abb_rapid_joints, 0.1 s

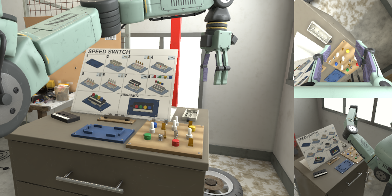R joints -11 115 93 61 66 99 -11, 796 -231 162, 0 0 -100, -65 -76 0, 66. Torso joints 578. Base. Camera 81 -338 246, 88 42 -22, 44 -90 1
MoveAbsJ [-10.6,115.4,93.5,61.1,65.8,99.4,-11.3], vmax, fine, tool0;
g_MoveTo 66.0;
Set_torso [577.9];
Set_base [0.0,0.0,0.0];

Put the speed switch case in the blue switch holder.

MoveAbsJ [-11.7,112.7,97.3,58.1,67.0,96.1,-24.2], vmax, fine, tool0;
Set_base [-0.1,0.0,0.0];
